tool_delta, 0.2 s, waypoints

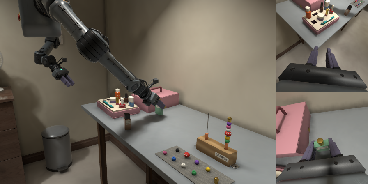R 117 387 1159, 59 64 50, 65 0 -76, 44. L -440 305 1359, 69 68 -26, -35 0 -94, 29. Base. Camera 453, 0 26 97, 100 1 0

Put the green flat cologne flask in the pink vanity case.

R527492475500500500490 L500500500 B500500500
